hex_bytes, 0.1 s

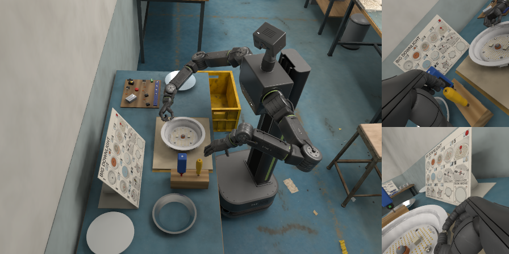R -53 1334 1267, 50 40 -77, -84 0 -54, 1, tips 15 28 90, 15 46 92, 5 36 61, -8 34 54, -18 33 48. L 179 1173 920, 0 100 0, 99 0 -15, 81, tips 13 10 103, 18 -89 104, 3 -90 105, -11 -90 102, -24 -88 86. Base. Camera 1410, 4 74 68, 100 -5 0

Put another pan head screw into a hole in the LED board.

81A8007F5800800800FE1800800800800800800800800800800800800800800800800800800800800800000800800800800800800800800800800800800800800800800800800
